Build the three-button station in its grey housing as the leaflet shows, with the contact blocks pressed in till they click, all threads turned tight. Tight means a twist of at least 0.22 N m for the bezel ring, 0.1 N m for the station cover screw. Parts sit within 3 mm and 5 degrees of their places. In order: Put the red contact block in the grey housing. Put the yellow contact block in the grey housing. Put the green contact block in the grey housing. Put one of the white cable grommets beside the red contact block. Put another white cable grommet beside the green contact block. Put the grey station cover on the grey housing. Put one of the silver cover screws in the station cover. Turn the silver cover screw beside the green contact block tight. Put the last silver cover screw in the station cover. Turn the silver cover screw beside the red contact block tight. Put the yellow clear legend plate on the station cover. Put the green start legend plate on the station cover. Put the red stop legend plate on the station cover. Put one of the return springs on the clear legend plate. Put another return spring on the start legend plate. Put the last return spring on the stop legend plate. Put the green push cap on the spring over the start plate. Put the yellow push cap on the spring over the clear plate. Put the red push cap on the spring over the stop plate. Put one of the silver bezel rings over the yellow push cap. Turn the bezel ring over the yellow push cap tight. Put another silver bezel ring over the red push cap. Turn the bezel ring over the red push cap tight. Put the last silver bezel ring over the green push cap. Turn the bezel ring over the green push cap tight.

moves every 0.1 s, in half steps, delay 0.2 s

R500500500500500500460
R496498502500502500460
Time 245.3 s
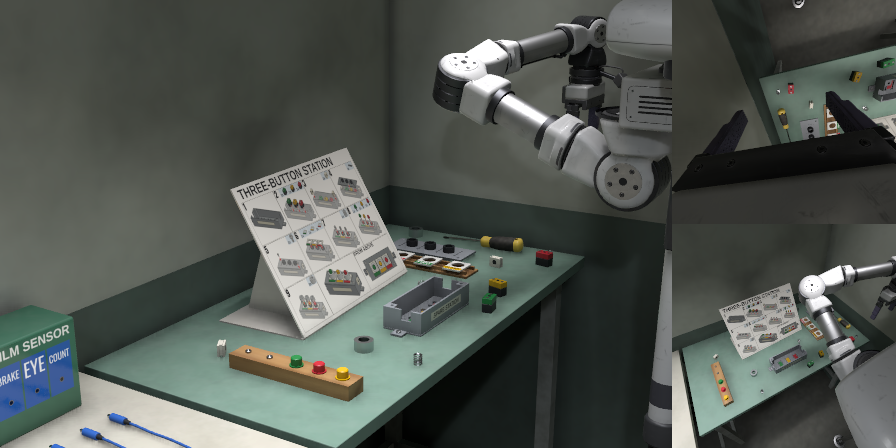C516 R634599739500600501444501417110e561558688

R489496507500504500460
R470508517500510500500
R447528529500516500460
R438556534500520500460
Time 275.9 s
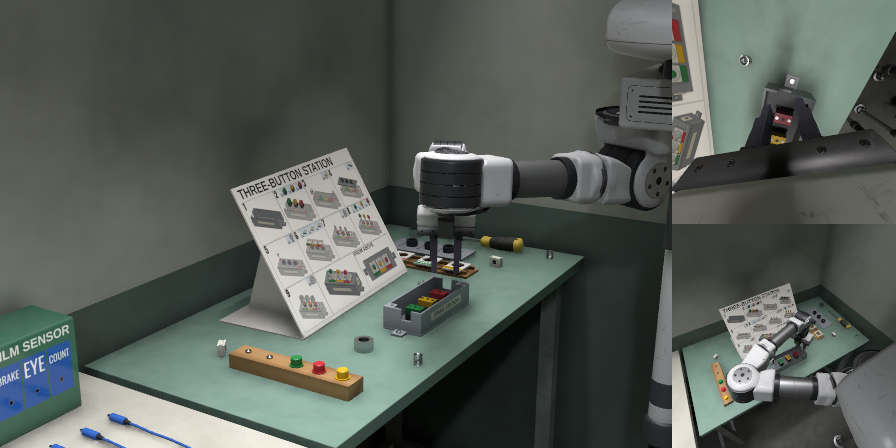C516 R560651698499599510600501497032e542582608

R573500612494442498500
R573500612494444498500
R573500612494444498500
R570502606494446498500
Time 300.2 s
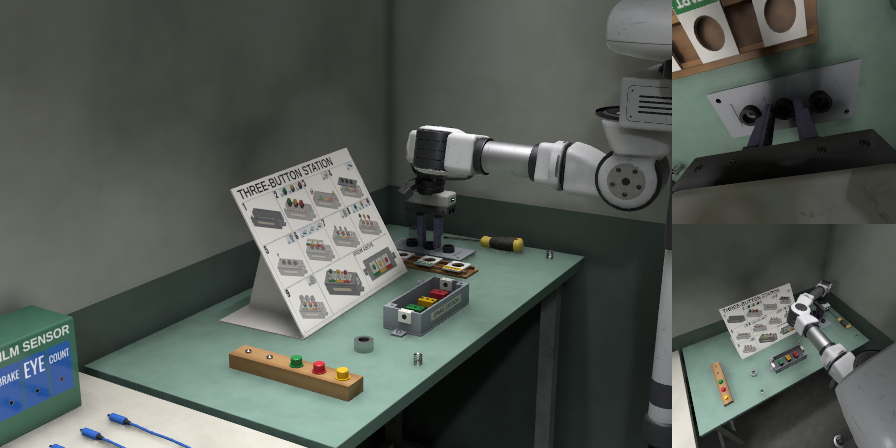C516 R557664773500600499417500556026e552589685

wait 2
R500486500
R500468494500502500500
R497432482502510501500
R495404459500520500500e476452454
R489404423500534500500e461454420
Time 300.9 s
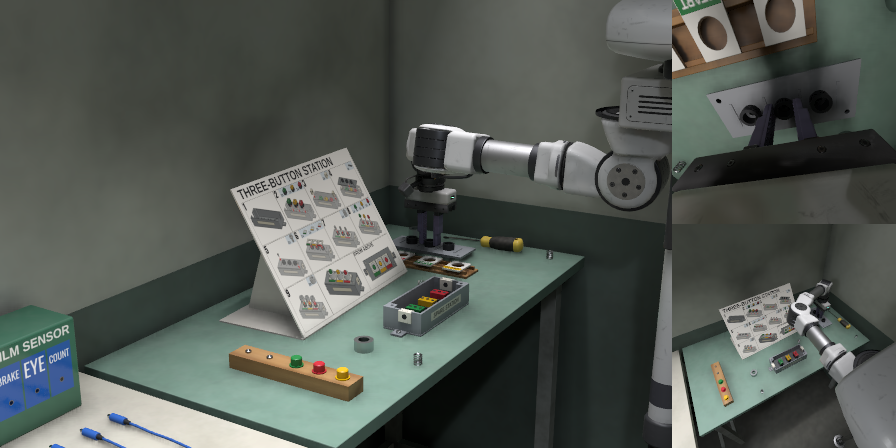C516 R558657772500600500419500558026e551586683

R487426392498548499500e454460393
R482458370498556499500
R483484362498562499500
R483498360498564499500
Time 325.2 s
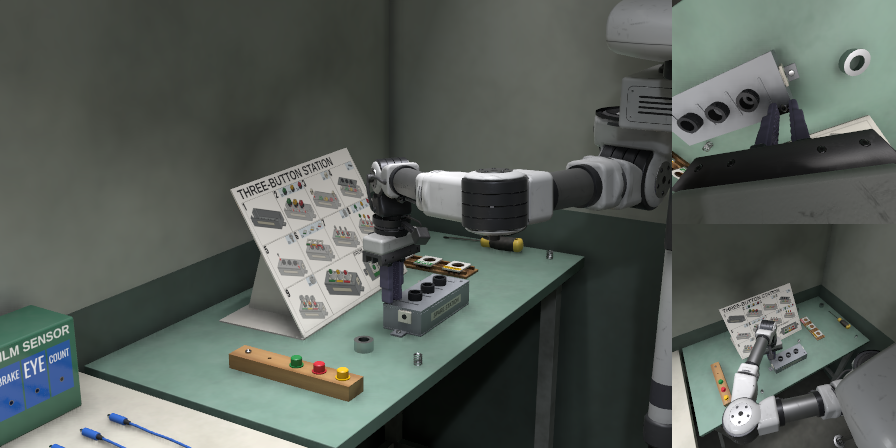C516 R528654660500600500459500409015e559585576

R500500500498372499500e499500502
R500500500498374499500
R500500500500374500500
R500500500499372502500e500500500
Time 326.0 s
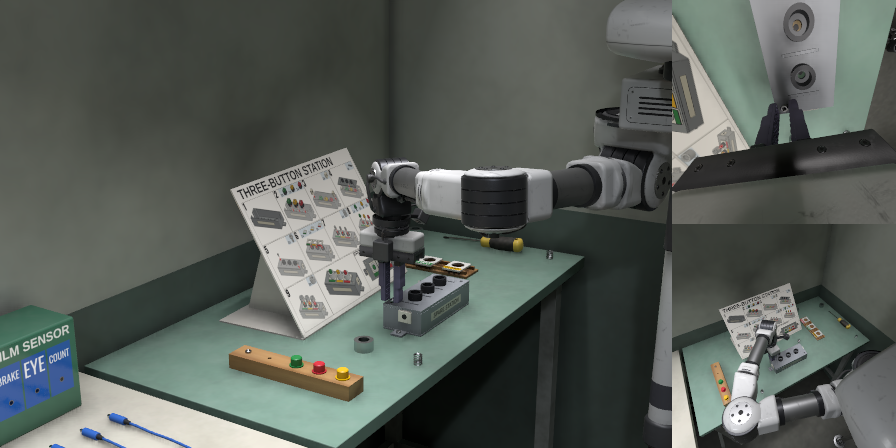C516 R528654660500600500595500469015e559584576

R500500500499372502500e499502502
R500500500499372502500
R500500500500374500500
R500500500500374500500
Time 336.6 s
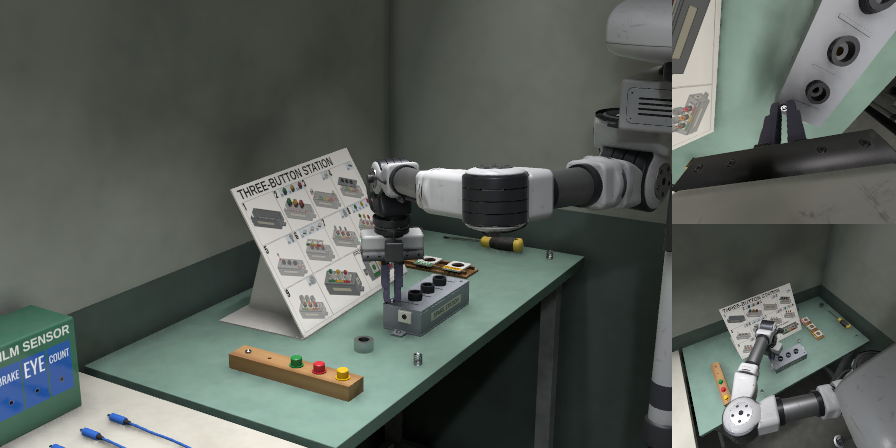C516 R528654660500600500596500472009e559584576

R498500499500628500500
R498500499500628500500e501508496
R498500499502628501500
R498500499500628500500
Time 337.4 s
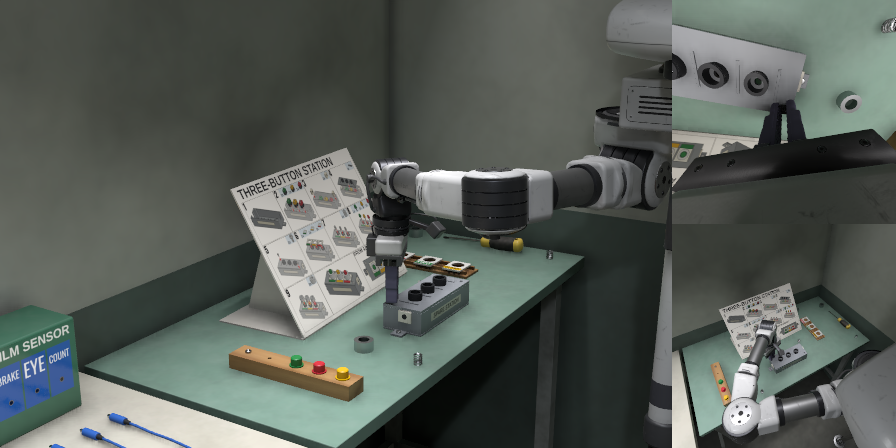C516 R528654660500600500462500407009e559585576

R500500500501590498510
R500500500500554500506
hold
hold
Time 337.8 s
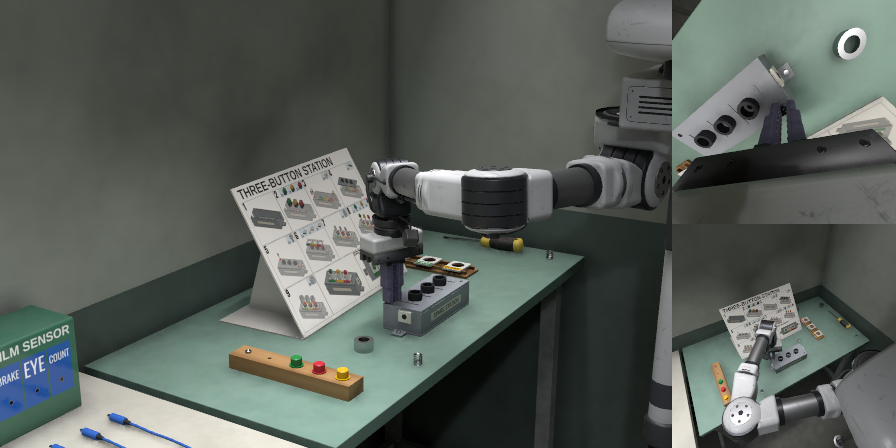C516 R528654660500600500411500455009e559585576

hold
hold
R500500500500468500500e500506500
R500500500500432500500
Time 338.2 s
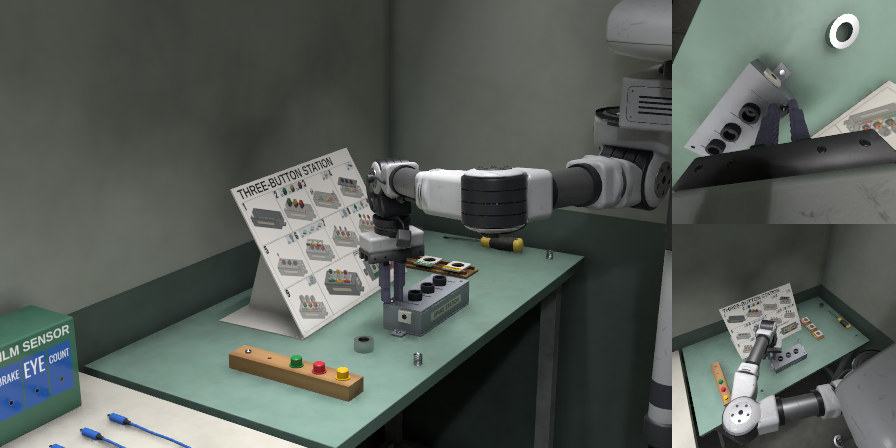C516 R528654660500600500409500458015e559585576

R500500500500400500500
R500500500500384500500
R500500500500374500500e501502498
R500500500499372502500
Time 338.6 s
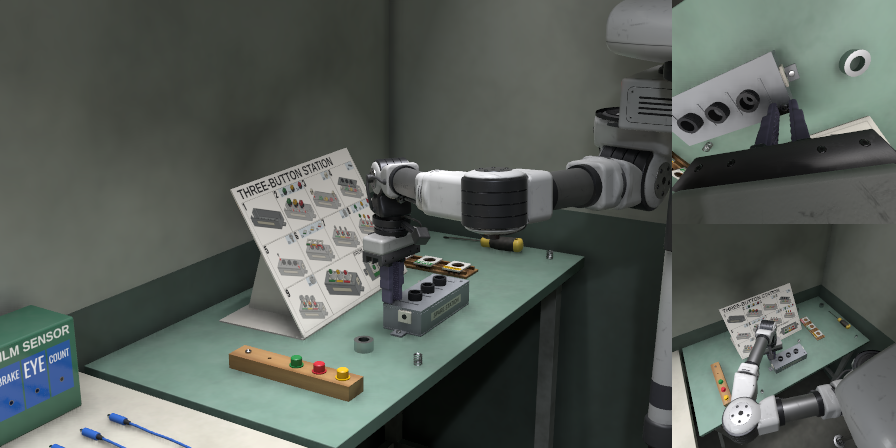C516 R528654660500600500449500414015e559585576

R500500500499372502500
R500500500500372500500
R500500500500372500500e500502500
R498500499500372500500
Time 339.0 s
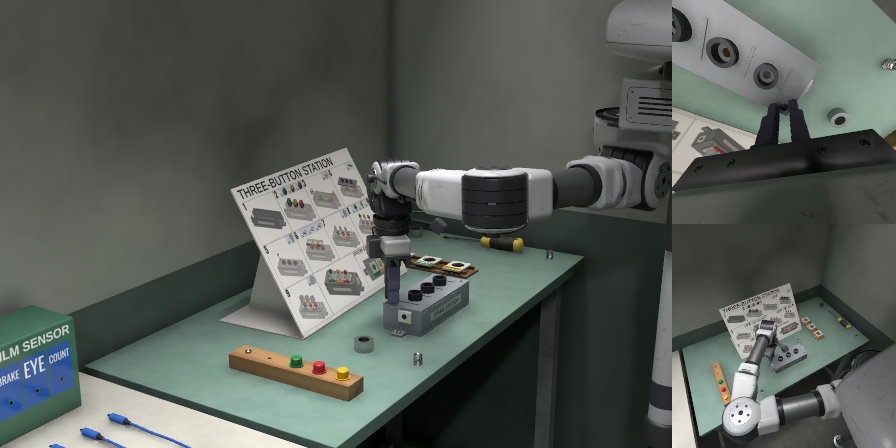C516 R528654660500600500536500407015e559584576

R500500500500374500500
R500500500500372500500
R500500500497372500500e497498503
R500500500497372500500
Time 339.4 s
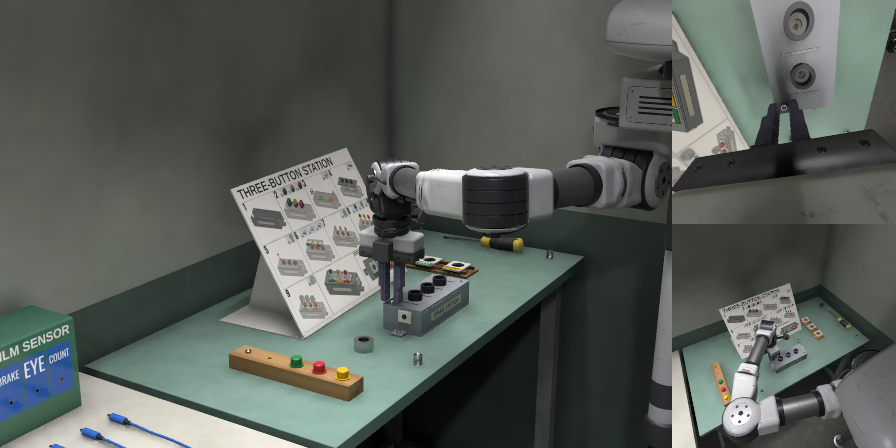C516 R528654660500600500595500470015e559584576

R500500500500374500500
R500500500502372501500
R500500500500372500500e500502500
R500500500499372502500
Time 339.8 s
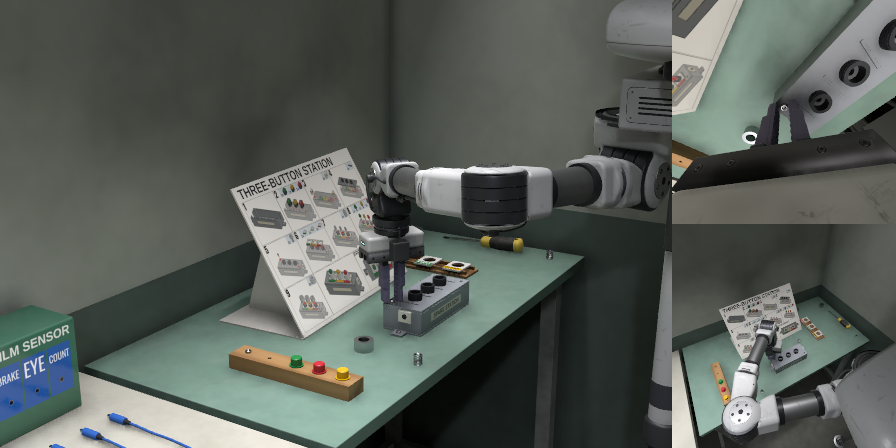C516 R528654660500600500583500555015e559584576

R500500500499374502500
R500500500500372500500
R500500500500372500500
R500500500498372499500e499500502
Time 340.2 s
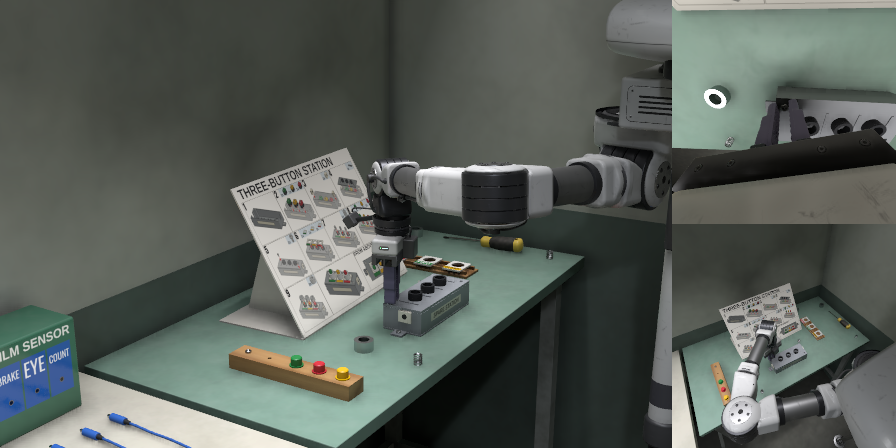C516 R528654660500600500509500600015e559583576

R500500500498374499500
R500498500499372502500
R500498500499372502500
R502500501499376502500e499500502
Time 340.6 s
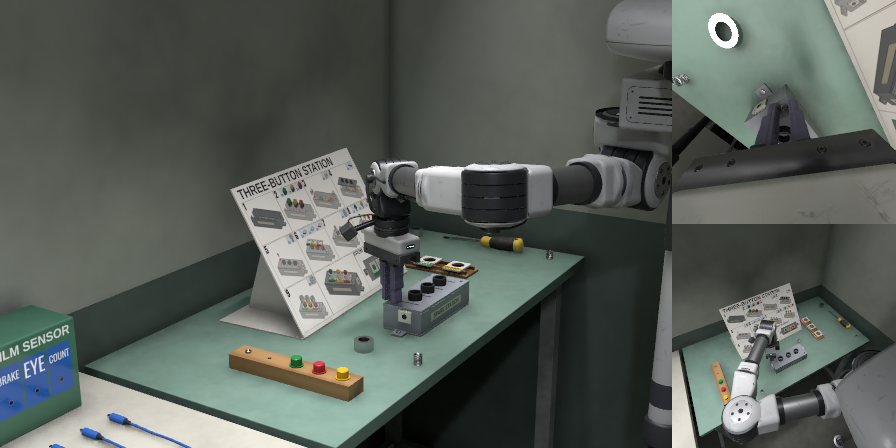C516 R528654660500600500420500561015e559582576

R500500500500390500500
R500500500500410500485
R500500500500446500500
hold
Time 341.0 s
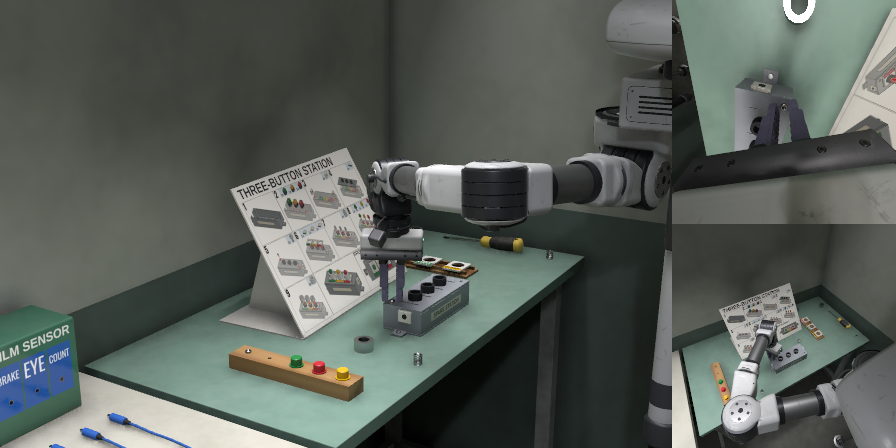C516 R528654660500600500400500499015e559582576

R500500500500496500500
hold
hold
R500500500500506500500
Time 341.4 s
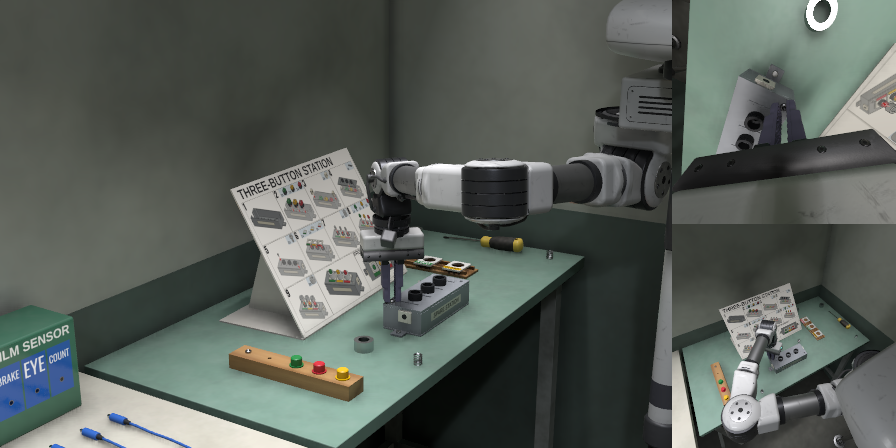C516 R528654660500600500401500489009e559582576

R500500500500534500500
R500500500500568500500
R500500500500598500500
R500500500500616500500
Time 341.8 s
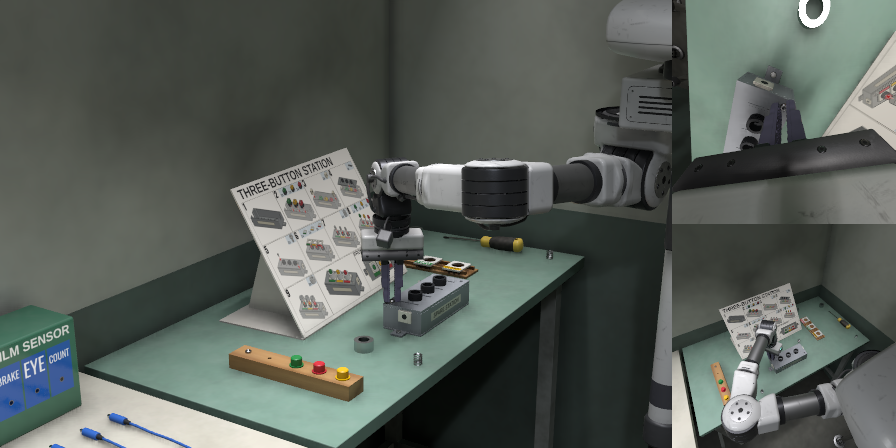C516 R528654660500600500402500521009e559582576

R500500500501624498500
R500500500501628498500e501512496
R500500500501628498500
R500500500500628500500
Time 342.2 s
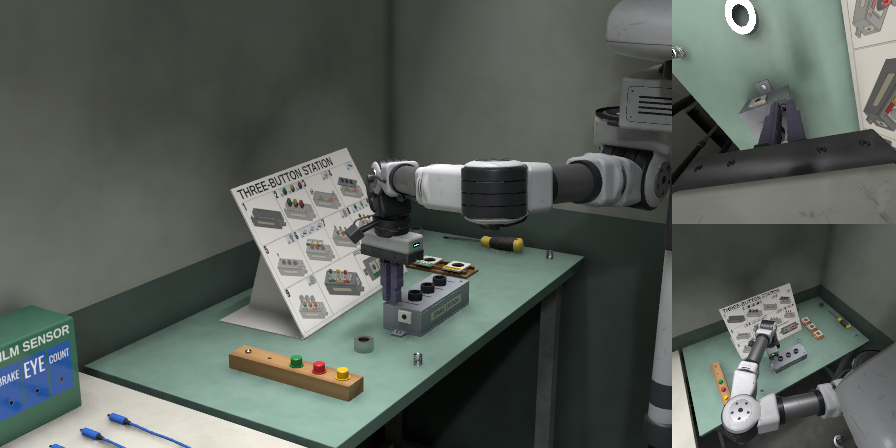C516 R528654660500600500443500582009e559583576

R500500500500626500500
R500500500501628498500
R500500500501628498500
R500500500503628500500e503510497
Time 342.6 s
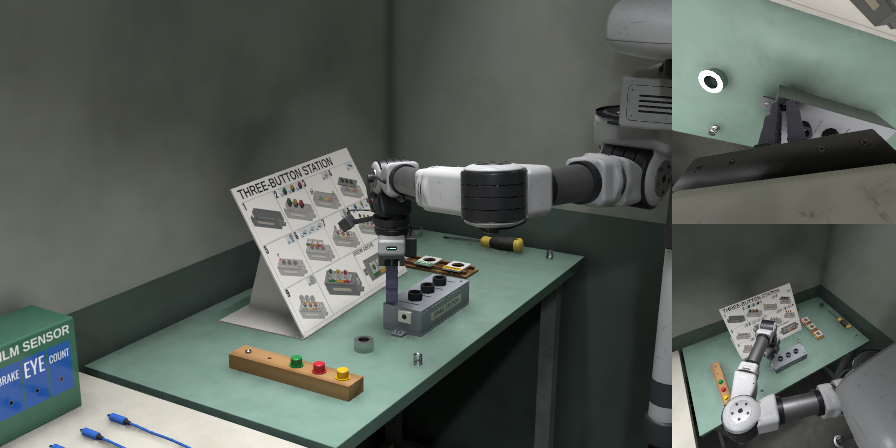C516 R528654660500600500529500596009e559583576

R500500500502628501500
R500500500500628500500
R500500500500628500500
R500500500501626498500
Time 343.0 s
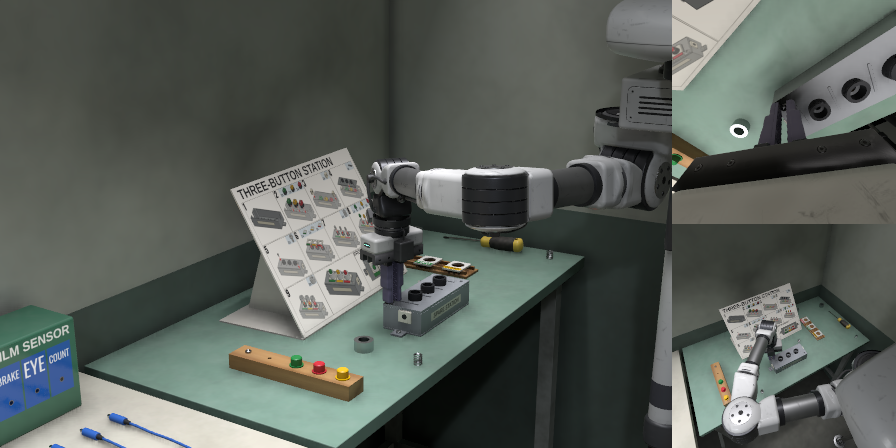C516 R528654660500600500593500537009e559584576

R500500500501626498500
R500500500500628500500e499508502
R500500500500628500500
R500500500500628500500
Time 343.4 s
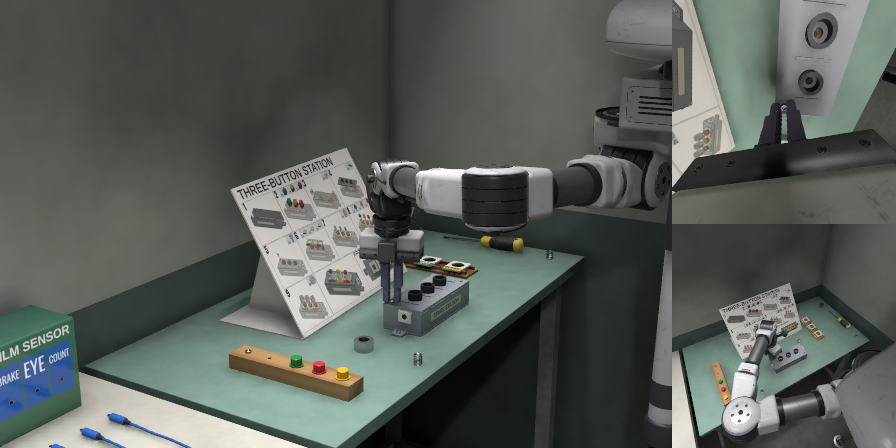C516 R528654660500600500587500451009e559585576

R500500500501628498500
R500500500501628498500
R500500500501628498500
R500500500502628501500
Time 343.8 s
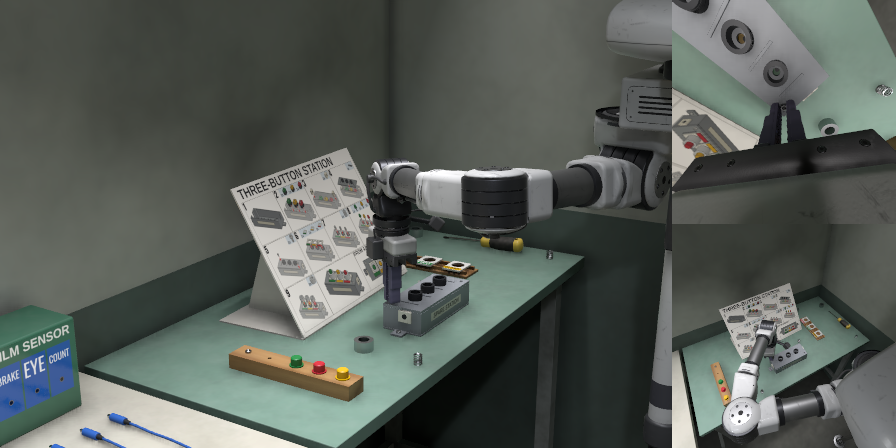C516 R528654660500600500516500401009e559585576

R500500500502628501500e501504498
R500500500500624500500
R500500500500610500500
R500500500500590500510
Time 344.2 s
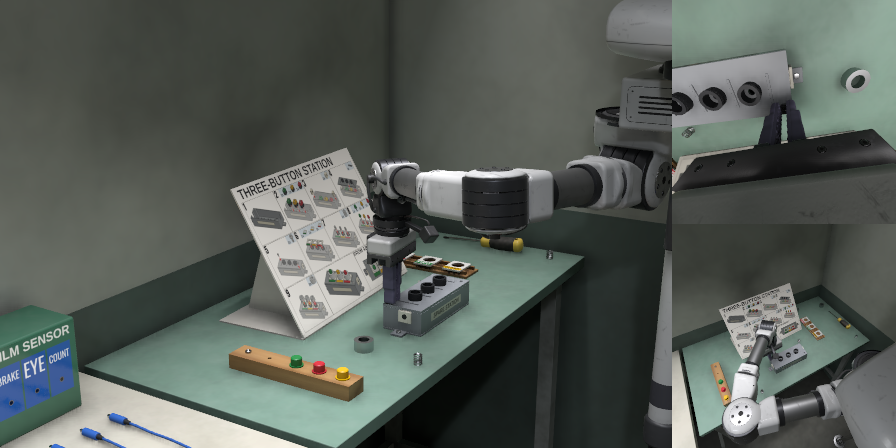C516 R528654660500600500434500425009e559585576

R500500500500554500507
R500500500500522500500
hold
hold
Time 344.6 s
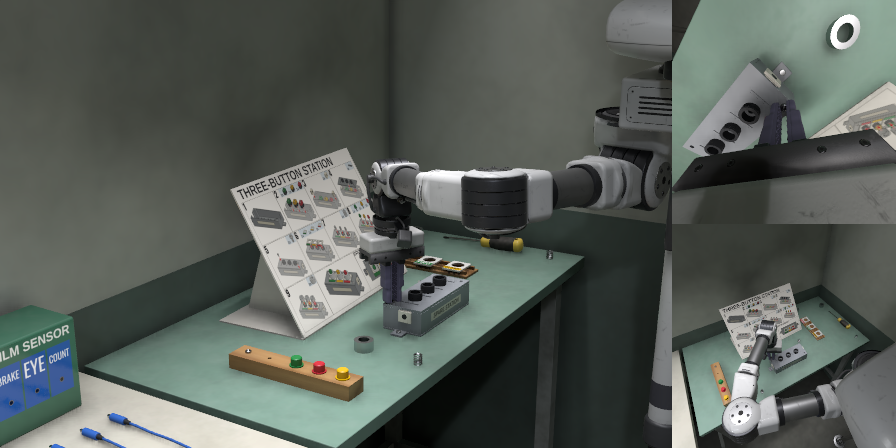C516 R528654660500600500408500460013e559585576

hold
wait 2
R500500500500472500500
R500500500500440500500e500504500
R500500500500410500500
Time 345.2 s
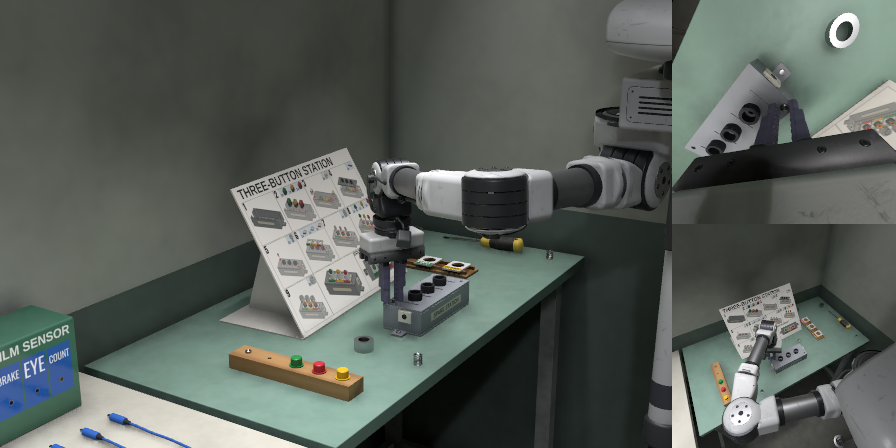C516 R528654660500600500409500459016e559585576

R500500500500392500500
R500500500500382500500
R500500500500380500500e500504500
R500500500500380500500
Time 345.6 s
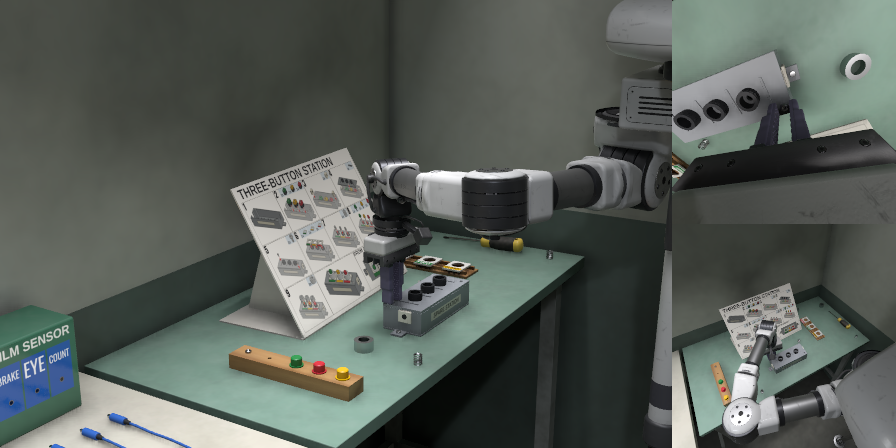C516 R528654660500600500453500412016e559585576

R500500500500380500500
R500500500498380499500
R500500500498382499500
R500500500499398502500
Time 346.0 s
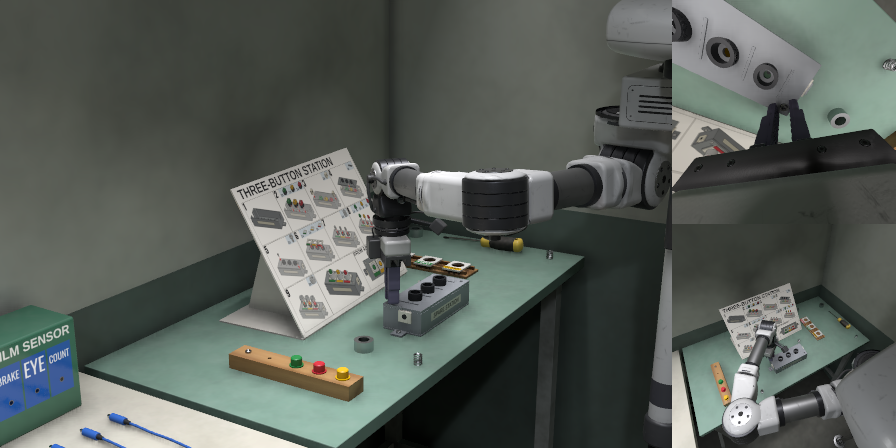C516 R528654660500600500535500406016e559585576

R500500500499420502500
R500502500500454500500
R500504500500482500484
hold
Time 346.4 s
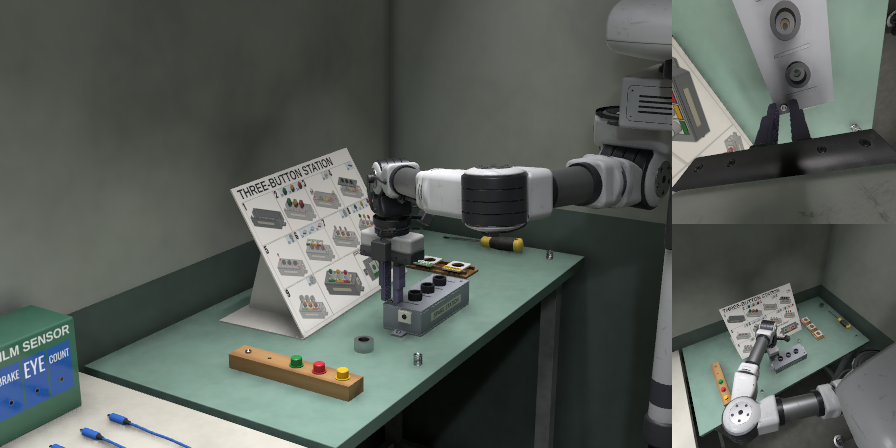C516 R528654660500600500585500447016e559584576

hold
hold
hold
hold
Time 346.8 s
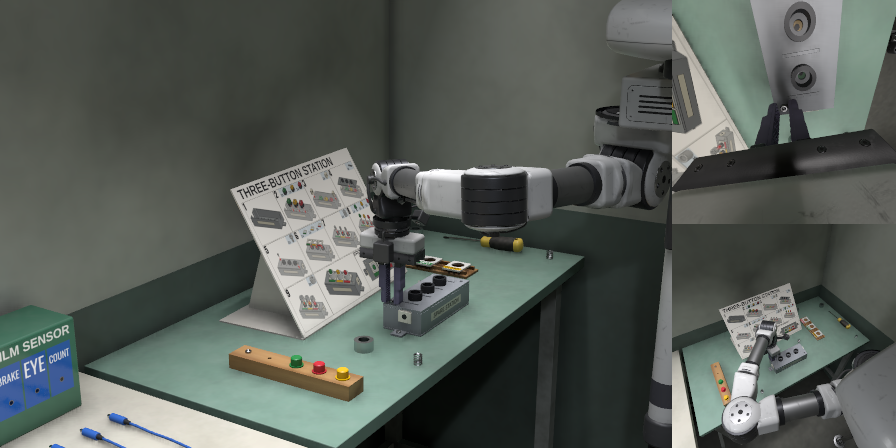C516 R528655660500600500586500450010e559584576

R500500500500504500500
R500500500500528500500e500506500
R500500500501558498500
R500500500501588498500
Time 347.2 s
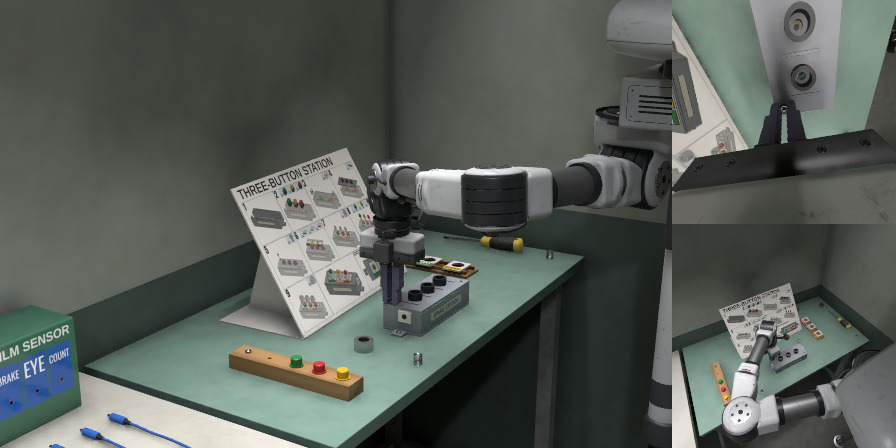C516 R528655660500600500585500448009e559585576

R500500500500606500500
R500500500500616500500
R500500500500616500500
R500500500500602500500
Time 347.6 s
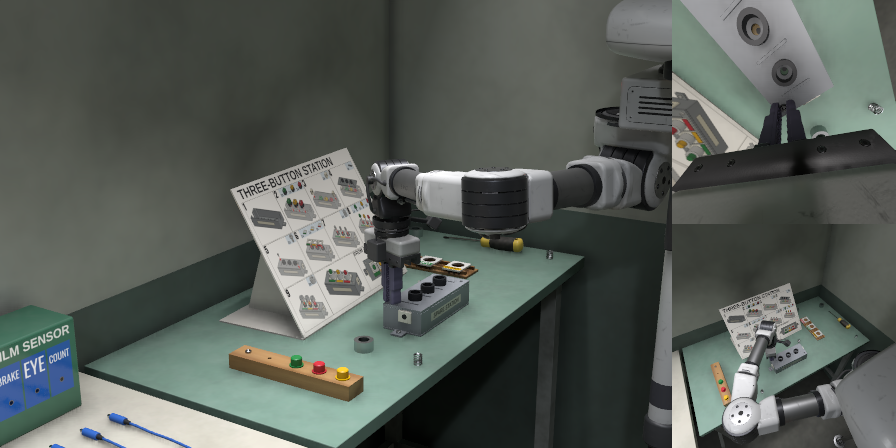C516 R528655660500600500537500407009e559585576

R500500500500580500510e499508502
R500500500500546500507
hold
hold
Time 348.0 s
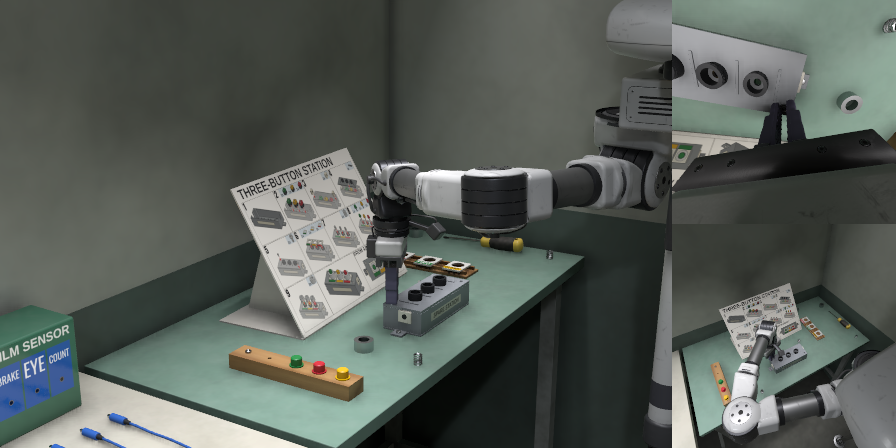C516 R528655660500600500473500404009e559586576

hold
hold
hold
hold
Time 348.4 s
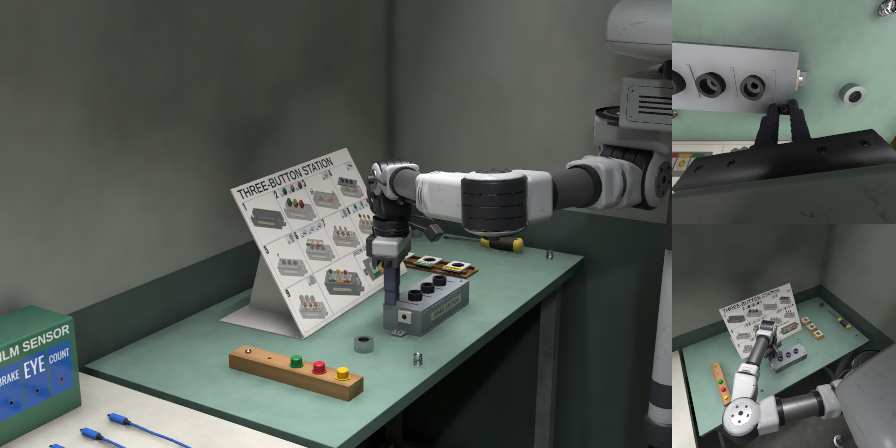C516 R528655660500600500471500404016e559586576

R500500500500472500500
R500500500500442500500
R500500500500412500500
R500500500500392500500
R500500500500382500500
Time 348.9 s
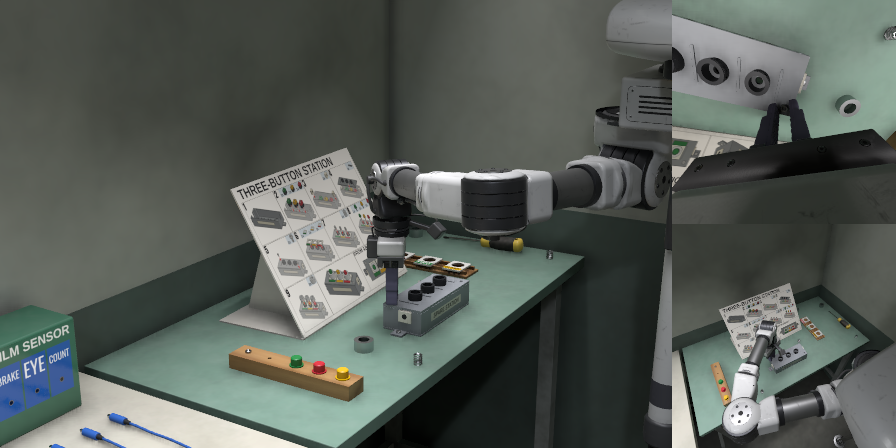C516 R528655660500600500505500400016e559585576

R500500500500384500500
R500500500500400500500
R500500500500420500484e500506500
R500500500500454500500
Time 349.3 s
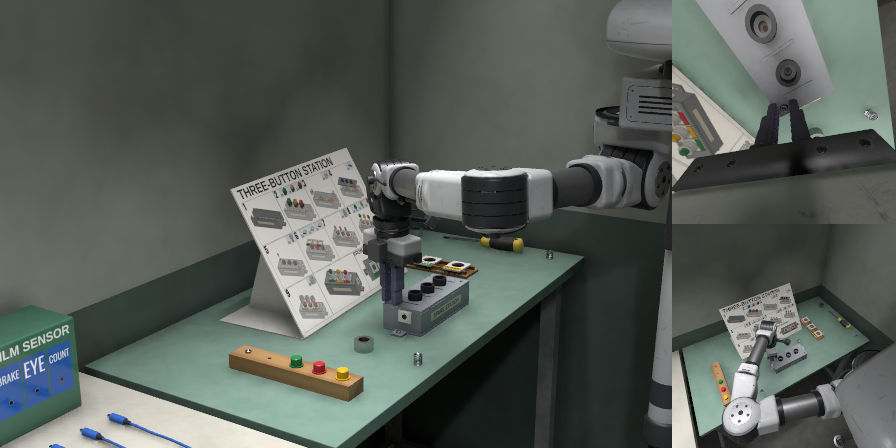C516 R528655660500600500574500433016e559585576

R500500500500482500500
hold
hold
hold
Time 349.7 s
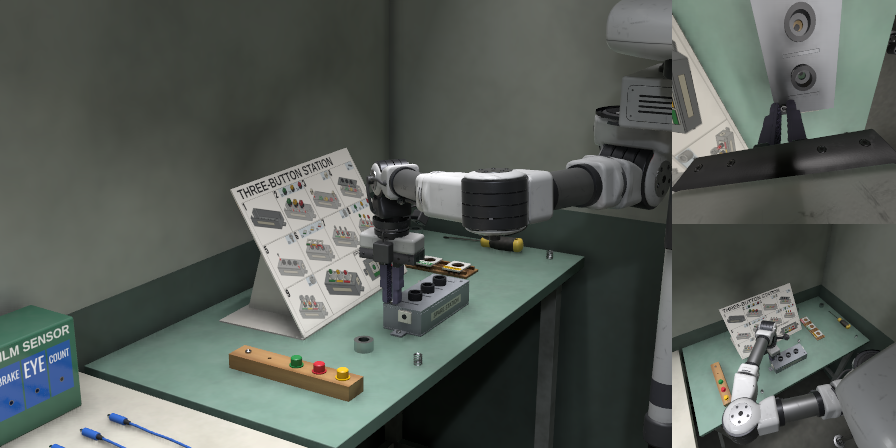C516 R528655660500600500587500450009e559586576

R500500500500506500500
R500500500500528500500
R500500500500556500500
R500500500500588500500
R500500500500608500500
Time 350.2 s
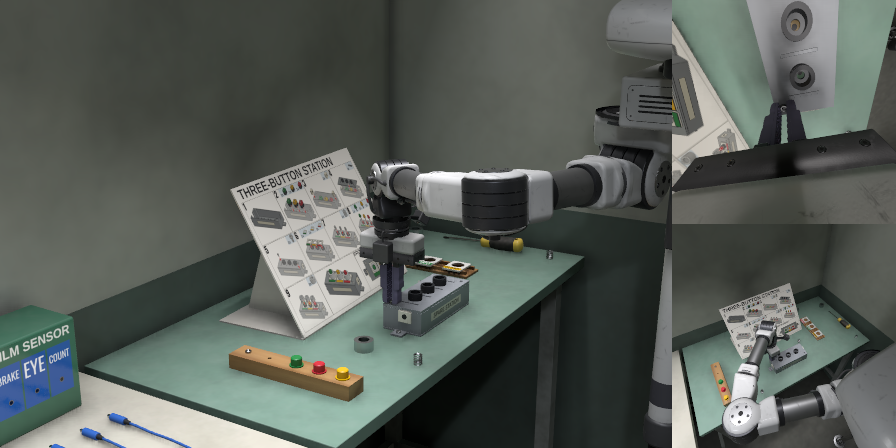C516 R528655660500600500580500439009e559585576

R500500500500616500500
R500500500500616500500
R500500500500602500500e500506500
R500500500500580500510
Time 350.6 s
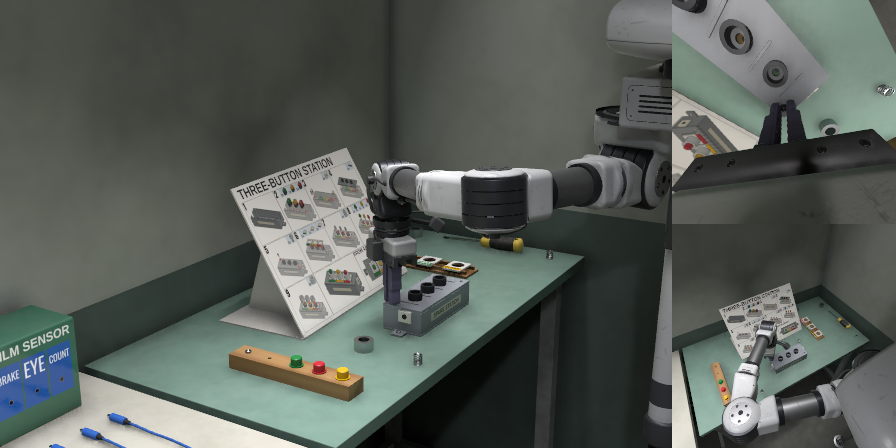C516 R528655660500600500518500402009e559585576

R500500500501546498506
hold
R500500500500504500500
hold
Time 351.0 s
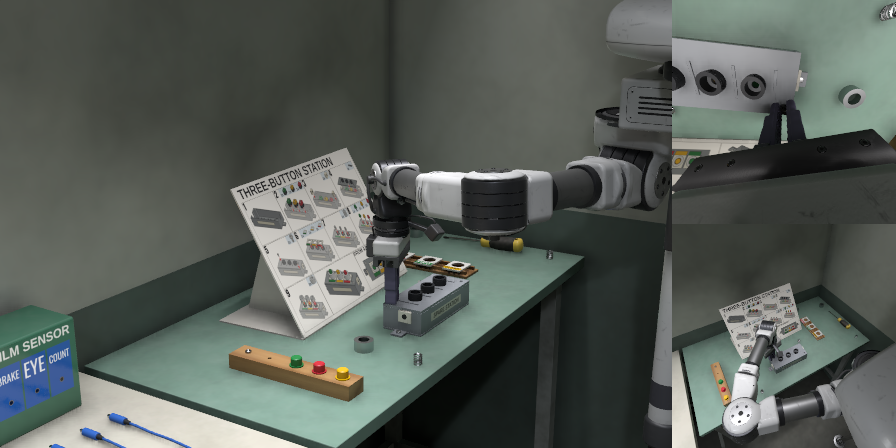C516 R528655660500600500471500404009e559586576

hold
hold
hold
R498488499
R494476498500496500500
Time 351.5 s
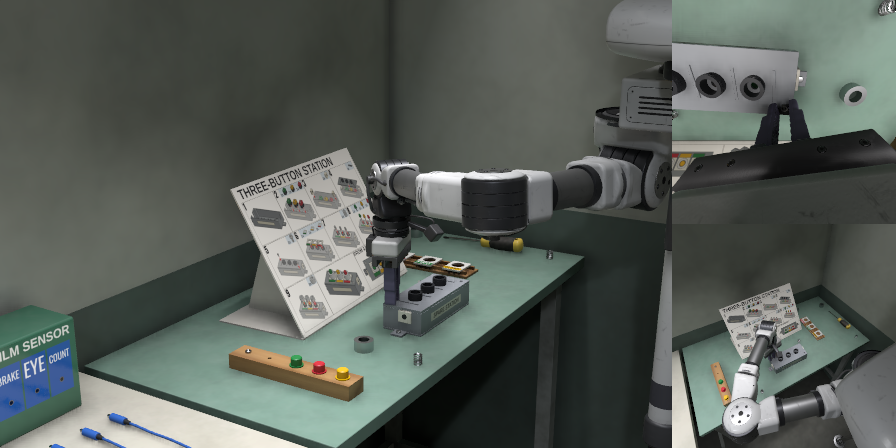C516 R528655660500600500470500405015e559586576

R481466489500488500500
R464466477500474500514
R436478459500454500500
R412492444500438500500
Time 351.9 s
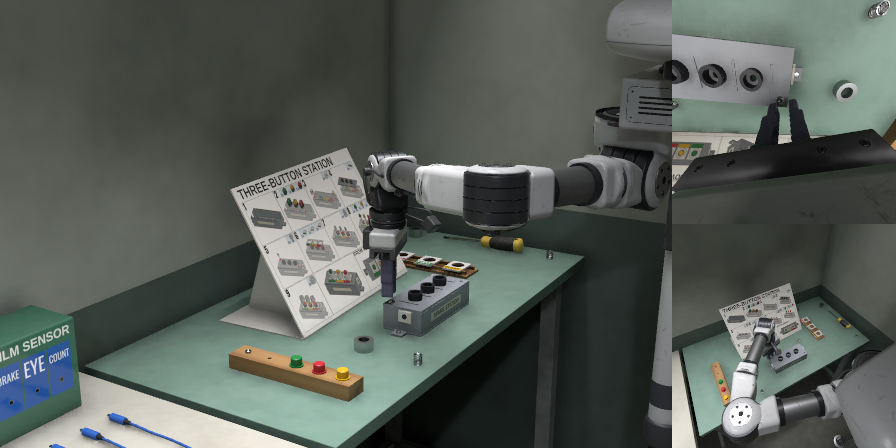C516 R524649658500600500479500402015e560583575

R395500432500428500500
R388500429500422500500
R385500429499420502500
R385502429499420502500
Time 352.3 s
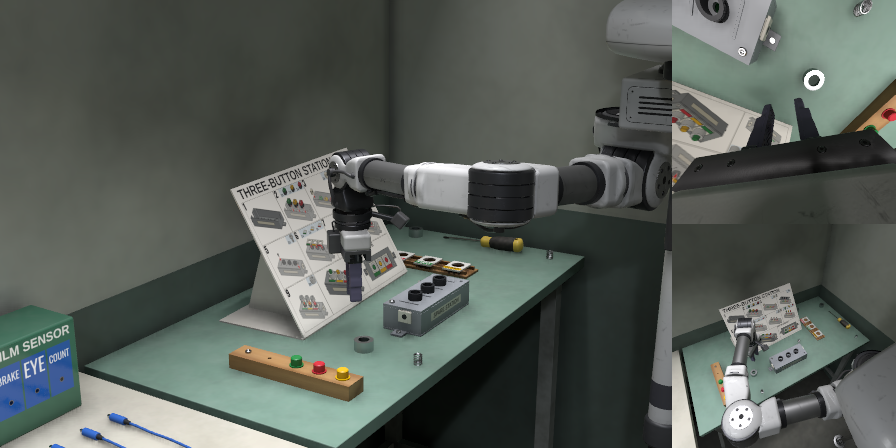C516 R504648645501600501527500404029e561582574

R385502429499422502500
R386502427499422502500
R392502432499426502500
R403506439499432502500
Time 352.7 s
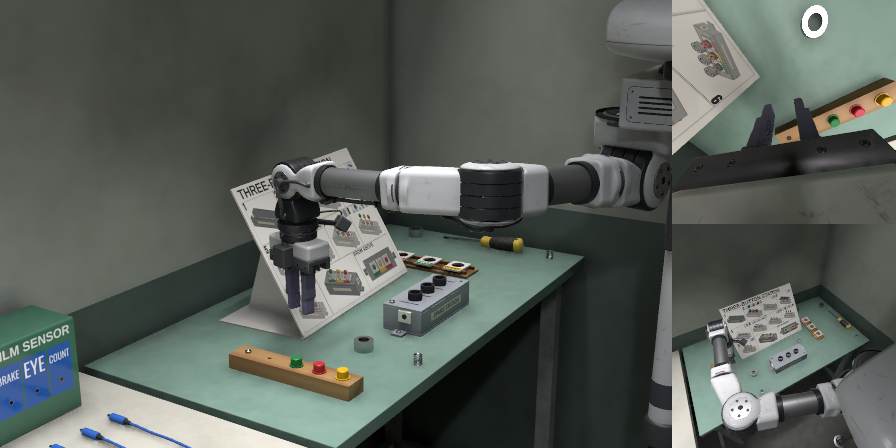C516 R481648630501600501574500432029e556583580

R427522454499448502500
R452538470499466502500
R476538488499484502500
R490528497
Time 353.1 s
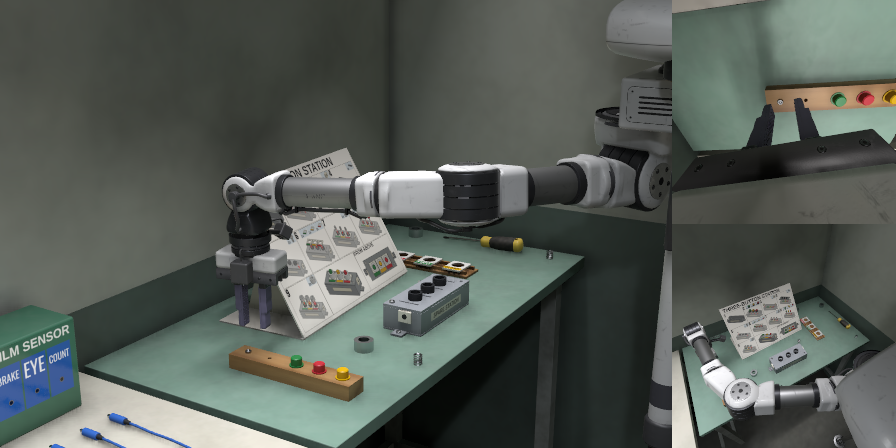C516 R466652620501600501594500465029e550587588

hold
R500504500
hold
hold
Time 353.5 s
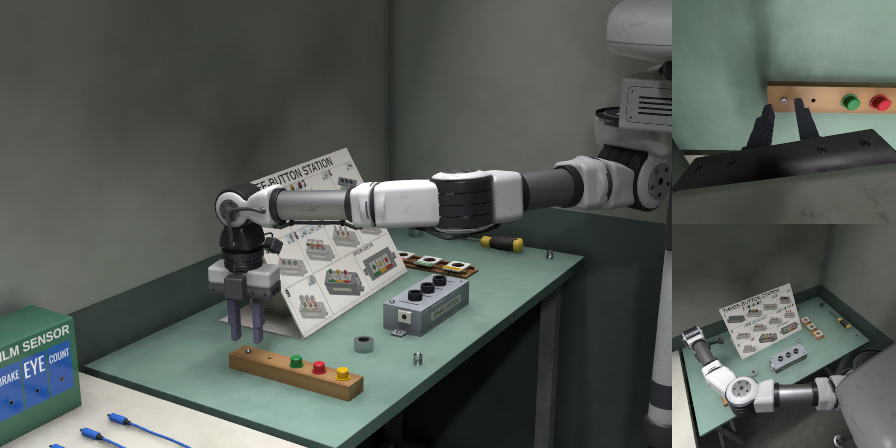C516 R465655619500600500594500467029e549589589

hold
R502510501
R500518503
R500524503
R500522500
R500516500
